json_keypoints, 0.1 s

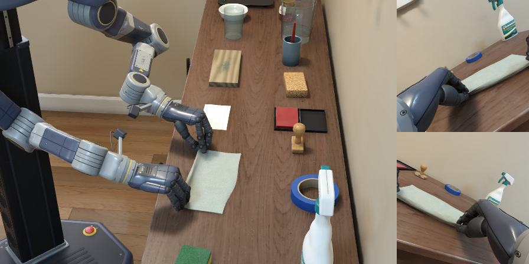R 544 140 843, 24 44 -87, 70 54 47, 0, tips 15 38 126, 22 51 126, 4 50 125, -13 47 122, -28 49 109. L 422 299 843, 49 12 -86, -70 -54 -47, 0, tips 14 -39 125, 21 -52 126, 3 -49 125, -12 -47 122, -27 -49 109. Camera 1438 -519 1790, -65 51 -57, 63 78 -1
{"right": {"points": [514.6, 87.6, 946.7, 536.7, 134.8, 838.1, 550.7, 145.6, 847.5], "thumb": [15.0, 38.4, 125.8], "index": [22.3, 51.2, 126.0], "middle": [4.2, 50.2, 125.4], "ring": [-12.5, 46.6, 121.9], "little": [-27.6, 48.8, 109.3]}, "left": {"points": [363.8, 284.9, 946.7, 415.2, 294.0, 838.2, 429.2, 304.7, 847.6], "thumb": [14.3, -39.0, 125.4], "index": [20.8, -51.7, 126.0], "middle": [3.4, -49.3, 124.9], "ring": [-12.4, -47.1, 121.7], "little": [-27.2, -49.2, 109.2]}}

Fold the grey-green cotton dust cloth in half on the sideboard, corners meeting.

{"right": {"points": [520.4, 92.0, 952.5, 534.2, 132.4, 839.9, 548.9, 143.6, 847.5], "thumb": [15.0, 38.4, 123.8], "index": [21.3, 55.2, 126.0], "middle": [4.2, 57.2, 125.4], "ring": [-13.0, 55.6, 121.9], "little": [-29.1, 57.3, 110.3]}, "left": {"points": [370.2, 289.4, 952.4, 413.1, 291.9, 839.9, 427.8, 303.2, 847.6], "thumb": [15.8, -43.0, 121.9], "index": [20.8, -53.2, 125.0], "middle": [3.9, -55.8, 124.4], "ring": [-13.4, -56.1, 122.7], "little": [-29.2, -57.2, 110.3]}}
